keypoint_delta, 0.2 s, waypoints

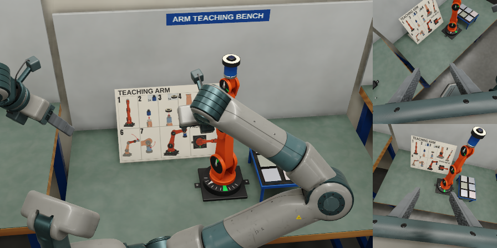R 43 851 1028, -5 76 65, 99 -5 14, 77. L -326 805 967, 28 84 47, 86 0 -51, 76. Base. Camera 2114, 0 64 77, 100 -1 0

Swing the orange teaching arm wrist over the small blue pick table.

R496521536533480538534470508 L500500500 B500500500
